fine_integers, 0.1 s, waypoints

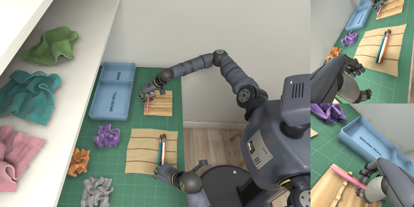R 516 -499 818, 0 0 -100, 99 -17 0, 16, tips 15 31 124, 24 63 125, 6 62 125, -10 40 66, -22 40 59. L 480 19 903, 0 0 -100, -58 82 0, 45, tips 15 -17 124, 21 -77 126, 4 -77 125, -12 -78 122, -28 -80 109. Base. Camera 581 355 1840, -8 -62 -78, -99 12 0
51596,-49940,81839,-24007,-20244,-5,1617,1489,3130,12399,2366,6272,12531,594,6222,12472,-968,4002,6593,-2171,3955,5902,47978,1885,90345,-9516,29900,-24,4460,1508,-1711,12438,2082,-7658,12575,397,-7684,12530,-1210,-7752,12155,-2771,-7956,10933,0,0,0

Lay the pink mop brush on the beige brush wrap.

51560,-50005,81225,-24016,-20229,-2,1503,1515,3200,12404,2367,6216,12535,592,6228,12469,-977,4014,6515,-2156,3954,5873,47930,1794,90437,-9650,29875,-75,4493,1520,-1677,12442,2089,-7708,12575,400,-7657,12533,-1213,-7732,12152,-2773,-8051,10934,1,-1,0
